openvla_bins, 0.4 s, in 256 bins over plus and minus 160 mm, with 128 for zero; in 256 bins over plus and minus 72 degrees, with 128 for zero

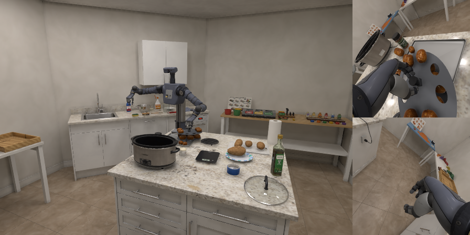R -586 -171 2661, 0 97 23, -50 20 -84, 22, tips 15 21 124, 15 73 126, 7 43 74, -10 40 66, -21 39 59. L 136 109 2148, 1 97 23, 86 -12 49, 31, tips 16 -24 124, 24 -70 125, 6 -69 125, -10 -40 61, -22 -40 54. Base. Camera 715, 0 -97 -22

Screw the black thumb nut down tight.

128 128 128 128 128 128 58 128 128 128 128 128 128 128 128 128 128 128 128 128 128 128 128 128 128 127 51 111 84 128 128 128 128 128 128 128 128 128 128 128 130 127 128 129 128 128 128
